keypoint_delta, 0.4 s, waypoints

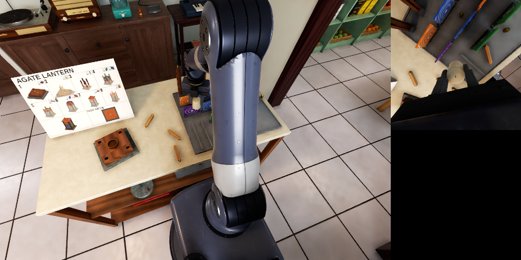R 6 589 539, 2 100 5, 97 -1 -23, 38. Base. Camera 757, 0 84 55, 100 0 0

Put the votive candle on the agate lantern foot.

R360510447506500493487501498 B500500500
